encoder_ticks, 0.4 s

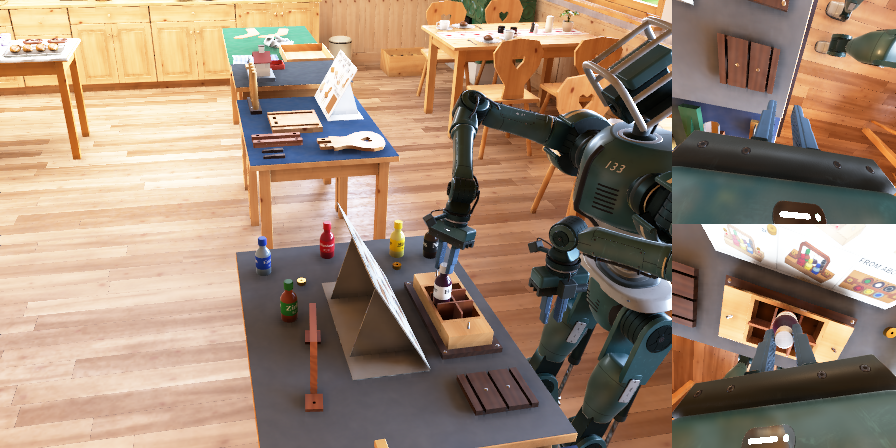R joints 107 18 -120 96 -83 56 44, 483 -30 1014, 17 11 -98, 51 -86 -1, 24. L joints 110 70 -111 128 -86 84 -33, 350 272 1058, 0 -1 -100, -100 0 0, 22. Torso joints 483. Base. Camera 1047 1312 1904, -18 -86 -47, -98 20 1
3271,2249,687,3143,1103,2686,2554,24,3299,2840,788,3506,1072,3003,1673,22,483,0,0,2048

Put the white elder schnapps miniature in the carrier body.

3234,2239,666,3134,1065,2655,2572,0,3299,2840,788,3507,1072,3003,1673,22,483,0,0,2048
